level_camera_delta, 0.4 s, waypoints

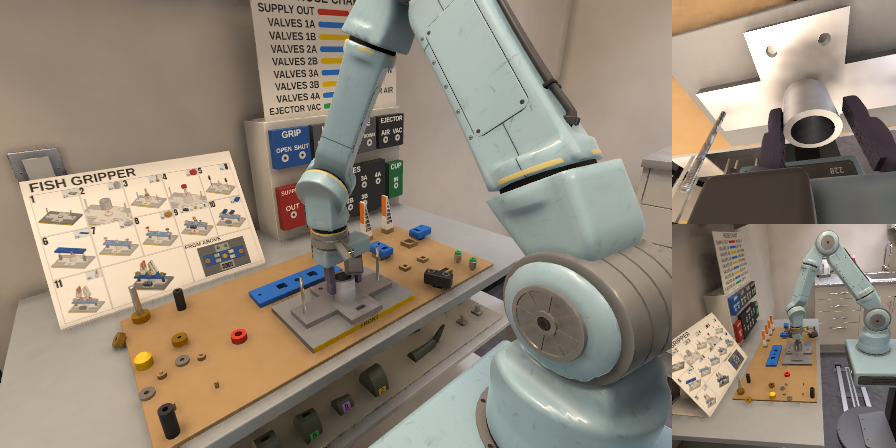R -24 351 565, 1 100 0, 80 -1 60, 51. Base. Camera 410, -2 37 93, 100 6 0

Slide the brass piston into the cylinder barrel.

R497480499500501501500
